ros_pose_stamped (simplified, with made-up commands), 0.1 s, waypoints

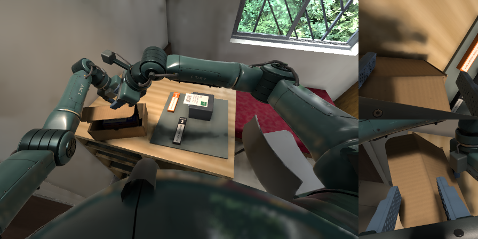R 491 119 231, 31 68 -67, 95 -20 24, 50. L 644 122 95, 11 -48 -87, -5 -88 48, 110. Base. Head -12 50. Camera 105 -16 540, 63 -13 -77, -21 -98 0
right_pose: {position: {x: 0.4906, y: 0.1186, z: 0.2310}, orientation: {x: -0.678, y: -0.613, z: -0.373, w: 0.160}}
right_gripper: {position: 0.0497}
left_pose: {position: {x: 0.6445, y: 0.1216, z: 0.0945}, orientation: {x: 0.966, y: -0.013, z: 0.060, w: 0.249}}
left_gripper: {position: 0.1100}
base: {forward: 0.0000, left: 0.0000, turn_left: 0.000}
head: {pan: -0.208, tilt: 0.874}

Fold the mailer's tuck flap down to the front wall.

right_pose: {position: {x: 0.5010, y: 0.1729, z: 0.2068}, orientation: {x: -0.609, y: -0.673, z: -0.418, w: 0.018}}
left_pose: {position: {x: 0.6444, y: 0.1217, z: 0.0944}, orientation: {x: 0.966, y: -0.010, z: 0.065, w: 0.249}}
base: {forward: 0.0000, left: 0.0001, turn_left: 0.000}
head: {pan: -0.205, tilt: 0.872}
